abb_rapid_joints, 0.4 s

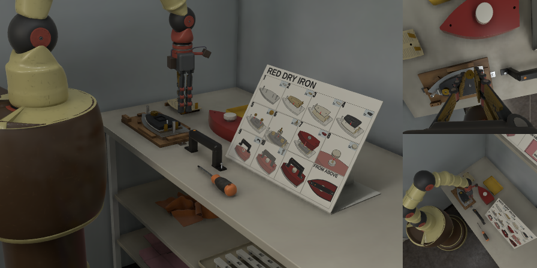R joints 9 9 39 102 0 29 -167, 494 -70 99, 0 0 -100, -36 -93 0, 22. Torso joints 252. Base. Camera -667 -1412 701, 63 68 -37, 74 -68 1
MoveAbsJ [8.6,9.4,39.4,102.4,-0.4,28.7,-167.1], vmax, fine, tool0;
g_MoveTo 22.1;
Set_torso [251.7];
Set_base [0.0,0.0,0.0];

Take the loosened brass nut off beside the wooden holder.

MoveAbsJ [10.0,20.2,39.7,92.7,-0.1,26.7,-167.2], vmax, fine, tool0;
g_MoveTo 12.6;
Set_base [-0.1,0.0,0.0];
